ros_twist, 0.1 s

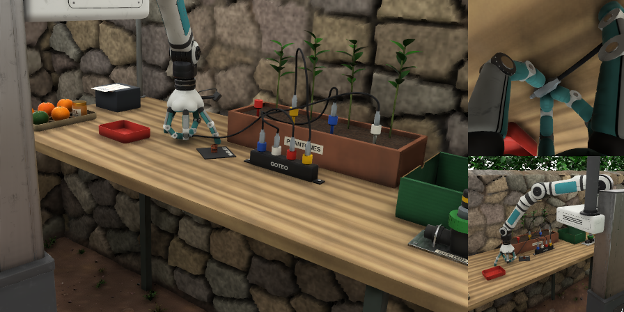R 600 356 9, 3 -1 -100, -96 -29 -2, 14, tips 0 -15 133, 91 -30 145, 8 12 132, -8 13 132, -93 -30 143. Base. Camera -331 -832 476, 65 69 -33, 73 -68 4

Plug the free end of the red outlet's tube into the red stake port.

twist: {linear: {x: 0.000, y: 0.000, z: 0.000}, angular: {x: 0.00, y: 0.00, z: 0.00}}
gripper: {position: 0.026}
thumb: {thumb_x: 0.000, thumb_y: -0.039, thumb_z: -0.002}
index: {index_x: 0.044, index_y: -0.010, index_z: -0.025}
middle: {middle_x: 0.024, middle_y: 0.027, middle_z: 0.002}
ring: {ring_x: -0.027, ring_y: 0.029, ring_z: 0.002}
little: {little_x: -0.050, little_y: -0.016, little_z: -0.032}
cmd_vel: {linear: {x: 0.000, y: 0.000}, angular: {z: 0.00}}
